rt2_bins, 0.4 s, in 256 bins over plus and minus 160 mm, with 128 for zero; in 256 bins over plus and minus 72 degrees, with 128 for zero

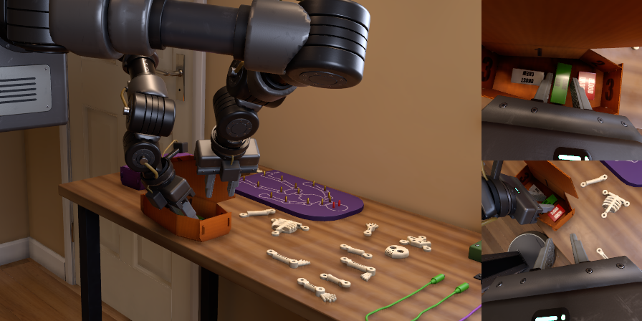R 434 -175 930, 23 50 -84, 91 -42 0, 32. L 461 -24 819, 56 3 -83, 5 -100 -1, 35. Base. Camera -293 -1142 1328, 60 75 -27, 79 -62 3

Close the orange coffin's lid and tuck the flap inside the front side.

0 128 128 128 128 128 128 180 123 129 153 128 128 127 173 128 128 128
